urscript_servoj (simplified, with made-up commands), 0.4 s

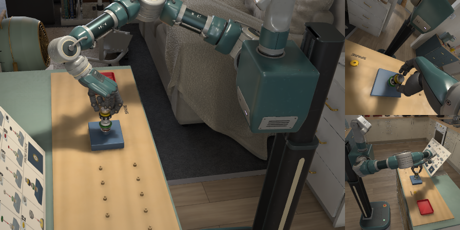R joints 111 18 -121 69 -33 100 53, 513 -53 125, 0 -1 -100, -98 20 0, 32, tips 15 23 124, 24 70 126, 6 70 125, -10 40 66, -21 39 60. Torso joints 634. Base. Camera 504 1054 894, -14 -80 -58, -99 13 7
servoj([1.9435, 0.3120, -2.1050, 1.2001, -0.5723, 1.7452, 0.9213])
rq_move(170)
set_thumb([0.015, 0.023, 0.124])
set_index([0.024, 0.070, 0.126])
set_middle([0.006, 0.070, 0.125])
set_ring([-0.010, 0.040, 0.066])
set_little([-0.021, 0.039, 0.060])
set_torso([0.634])
set_base([0.000, 0.000, 0.0000])

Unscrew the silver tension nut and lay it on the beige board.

servoj([2.0144, 0.5148, -2.1521, 1.4097, -0.4543, 1.3274, 1.4664])
rq_move(207)
set_thumb([0.015, 0.030, 0.124])
set_index([0.024, 0.061, 0.126])
set_middle([0.006, 0.062, 0.125])
set_base([0.000, 0.000, -0.0001])
